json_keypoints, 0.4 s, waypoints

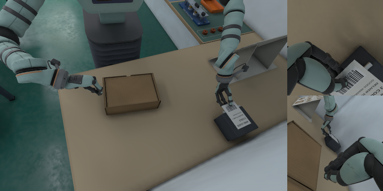R 518 -128 154, 11 41 -91, 22 88 42, 0, tips 12 33 105, 18 40 105, 3 41 105. L 648 419 72, 94 12 -31, 31 5 95, 11, tips 13 -27 104, 18 -48 106, 4 -52 105. Base. Camera 819 -87 628, -46 22 -86, 26 96 10
{"right": {"points": [504.8, -177.0, 262.6, 515.5, -136.5, 149.7, 519.9, -118.9, 158.2], "thumb": [12.2, 32.9, 104.5], "index": [17.9, 39.7, 104.6], "middle": [3.3, 40.5, 105.0]}, "left": {"points": [534.5, 405.2, 109.6, 652.3, 420.0, 86.9, 642.9, 418.6, 57.8], "thumb": [12.8, -27.0, 104.5], "index": [17.6, -48.4, 105.9], "middle": [3.6, -51.9, 105.1]}, "base": [0.0, 0.0, 0.000]}

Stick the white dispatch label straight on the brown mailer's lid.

{"right": {"points": [504.6, -177.0, 262.8, 515.2, -136.5, 149.9, 519.6, -118.9, 158.4], "thumb": [13.2, 36.9, 103.5], "index": [17.9, 40.7, 104.6], "middle": [3.4, 40.9, 104.7]}, "left": {"points": [537.9, 405.5, 109.7, 654.2, 420.1, 82.0, 648.0, 419.2, 63.0], "thumb": [12.8, -30.9, 104.6], "index": [17.6, -41.9, 105.3], "middle": [3.6, -44.0, 105.2]}, "base": [0.0, -0.2, 0.000]}
